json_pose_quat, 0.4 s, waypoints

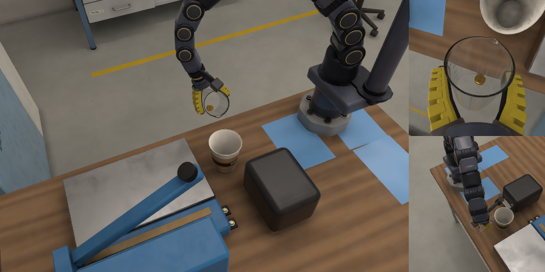R 363 -64 919, -31 22 -92, 95 12 -29, 62. Camera 641 561 1597, -24 -59 -77, -92 40 -2
{"arm": {"position": [0.363, -0.064, 0.919], "rotation": [0.192, -0.662, -0.724, 0.026], "gripper": 0.062}}

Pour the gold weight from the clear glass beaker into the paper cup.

{"arm": {"position": [0.370, -0.056, 0.919], "rotation": [0.097, -0.658, -0.732, 0.147], "gripper": 0.043}}
